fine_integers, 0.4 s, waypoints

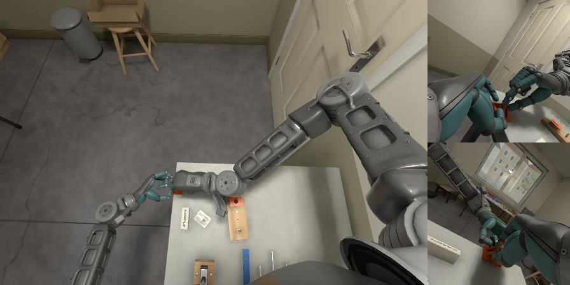R 361 29 29, 25 33 -91, 57 71 41, 2, tips 16 36 123, 16 60 125, 7 45 63, -10 43 56. L 374 42 11, -49 -82 -31, -82 55 -17, 9, tips 17 -30 107, 18 -64 108, 6 -43 73, -10 -41 66. Base. Camera 209 -28 730, 31 -18 -93, -50 -87 0
36105,2905,2880,9795,27799,6067,182,1560,3559,12339,1632,5964,12475,667,4518,6262,-989,4268,5578,37375,4181,1064,8181,-17976,8161,873,1746,-2997,10655,1756,-6400,10797,587,-4340,7350,-987,-4060,6573,0,0,0

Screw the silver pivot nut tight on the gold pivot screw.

36103,2886,2693,9809,27794,6045,729,1583,3125,12353,1631,6397,12497,664,4528,6267,-985,4190,5649,37351,4110,1073,8172,-17979,8162,961,1725,-3000,10669,1757,-6391,10764,577,-4353,7314,-991,-4084,6562,1,2,-4
